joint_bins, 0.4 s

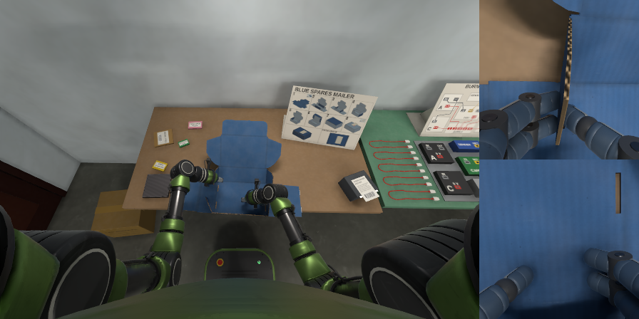R joints -17 -13 95 37 -65 94, 394 -73 842, 17 -4 -98, -2 -100 3, 44, tips 0 -31 146, 12 29 146, -12 31 147. L joints 0 -3 90 48 -81 72, 485 123 885, 27 -13 -95, -13 -99 10, 0, tips 0 8 144, 12 -5 146, -12 -6 146. Torso joints 782. Base. Head 0 60. Camera 95 0 1771, 50 0 -87, 0 -100 0

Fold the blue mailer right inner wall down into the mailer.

128 128 128 128 128 128 58 128 129 128 128 128 128 128 127 127 79 110 142 66 202 206 1 128 128 128 128 128 128 128 128 128 128 128 128 128 128 128
